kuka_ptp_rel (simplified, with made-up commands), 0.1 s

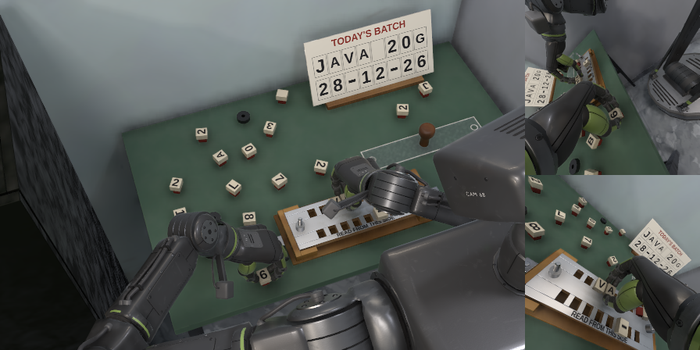R joints 27 9 -58 112 -9 -94 56, 430 20 46, 12 1 -99, 99 3 12, 21, tips 15 28 124, 24 64 126, 6 64 126, -10 42 56, -22 42 51. L joints 33 70 -55 117 97 -56 -59, 328 226 37, 1 0 -100, -1 100 0, 18, tips 15 -31 124, 24 -64 126, 6 -63 125, -10 -41 63, -21 -40 57. Torso joints 432. Base. Camera -216 355 1130, 57 -15 -81, -32 -95 -5

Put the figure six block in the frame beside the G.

R: GRIP(25.5)
R: SET_thumb({thumb_x 0.0, thumb_y -2.4, thumb_z 0.2})
R: SET_index({index_x 0.3, index_y 2.3, index_z 0.1})
R: SET_middle({middle_x 0.1, middle_y 2.3, middle_z 0.3})
L: PTP_REL {A1 0.68, A2 0.29, A3 0.52, A4 0.62, A5 0.44, A6 -0.80, A7 0.75}
L: GRIP(3.0)
L: SET_ring({ring_x 0.0, ring_y 0.1, ring_z -1.0})
L: SET_little({little_x -0.1, little_y 0.0, little_z -1.2})
